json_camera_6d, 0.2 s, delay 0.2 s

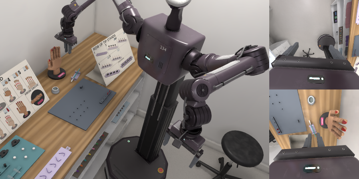R -438 -253 1640, -16 73 67, -87 -42 25, 18. L 159 229 898, -15 73 66, -71 -55 44, 110. Base. Camera 2064, 15 -73 -66
{"right": {"position": [-0.438, -0.253, 1.640], "rotation": [-0.461, 0.542, -0.702, -0.872, -0.421, 0.248], "gripper": 0.018}, "left": {"position": [0.159, 0.229, 0.898], "rotation": [-0.687, 0.403, -0.604, -0.710, -0.550, 0.440], "gripper": 0.110}, "base": [0.000, 0.000, 0.000]}

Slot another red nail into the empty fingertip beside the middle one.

{"right": {"position": [-0.345, -0.175, 1.654], "rotation": [-0.442, 0.550, -0.709, -0.884, -0.402, 0.239], "gripper": 0.018}, "left": {"position": [0.159, 0.229, 0.898], "rotation": [-0.687, 0.403, -0.605, -0.709, -0.550, 0.440], "gripper": 0.110}, "base": [0.000, 0.000, 0.000]}
